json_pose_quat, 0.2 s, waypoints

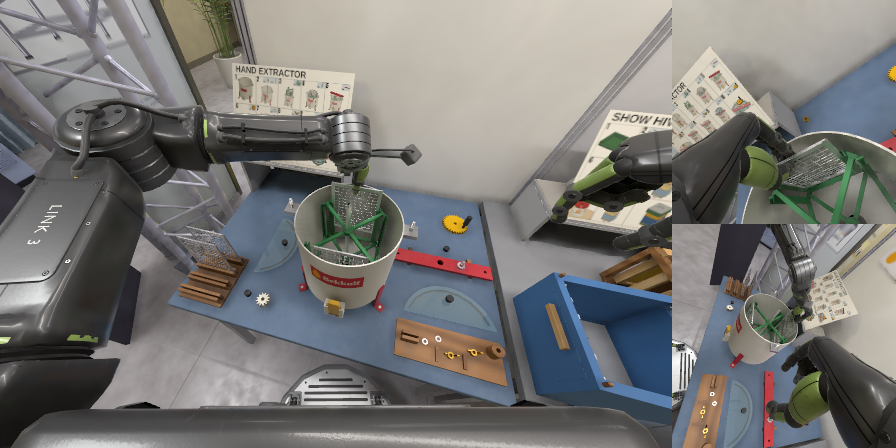R 265 -307 1190, 0 0 -100, 65 76 0, 30, tips 15 16 124, 15 78 125, 6 44 74, -10 40 66, -21 39 59. L 529 -56 1024, 6 1 -100, -98 18 -6, 0, tips 15 -37 124, 24 -50 125, 7 -52 124, -10 -43 56, -22 -41 51. Base. Camera 99 -3 1396, 64 0 -77, 0 -100 0
{"right": {"position": [0.265, -0.307, 1.190], "rotation": [0.001, -0.345, -0.939, 0.001], "gripper": 0.030, "thumb": [0.015, 0.016, 0.124], "index": [0.015, 0.078, 0.125], "middle": [0.006, 0.044, 0.074], "ring": [-0.010, 0.040, 0.066], "little": [-0.021, 0.039, 0.059]}, "left": {"position": [0.529, -0.056, 1.024], "rotation": [0.026, -0.641, 0.767, -0.015], "gripper": 0.000, "thumb": [0.015, -0.037, 0.124], "index": [0.024, -0.050, 0.125], "middle": [0.007, -0.052, 0.124], "ring": [-0.010, -0.043, 0.056], "little": [-0.022, -0.041, 0.051]}, "base": [0.000, 0.000, 0.000]}

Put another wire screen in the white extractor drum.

{"right": {"position": [0.264, -0.307, 1.191], "thumb": [0.015, 0.015, 0.124]}, "left": {"position": [0.530, -0.056, 0.996], "rotation": [0.023, -0.642, 0.766, -0.015], "thumb": [0.018, -0.056, 0.117], "index": [0.021, -0.039, 0.121], "middle": [0.006, -0.043, 0.119], "ring": [-0.010, -0.043, 0.055], "little": [-0.021, -0.041, 0.051]}}
